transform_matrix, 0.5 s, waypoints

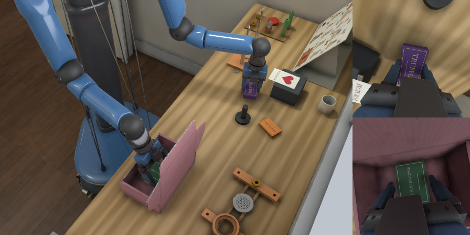R 582 -29 41, 41 23 -88, 51 -86 1, 94. L 391 503 28, 0 0 -100, -64 -77 0, 54. Base. Camera 1152 -285 1146, -54 30 -79, 48 88 1
right matrix: 0.757 0.508 0.411 0.582 0.451 -0.861 0.234 -0.029 0.473 0.008 -0.881 0.041; gripper: 0.094
left matrix: 0.770 -0.638 0.001 0.391 -0.638 -0.770 0.002 0.503 0.000 -0.002 -1.000 0.028; gripper: 0.054
base: 0.000 0.000 0.000

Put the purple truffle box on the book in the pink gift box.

right matrix: 0.546 0.750 0.374 0.598 0.711 -0.651 0.267 -0.065 0.444 0.121 -0.888 0.112; gripper: 0.035
left matrix: 0.703 -0.710 0.040 0.374 -0.711 -0.703 0.023 0.414 0.011 -0.045 -0.999 0.065; gripper: 0.053
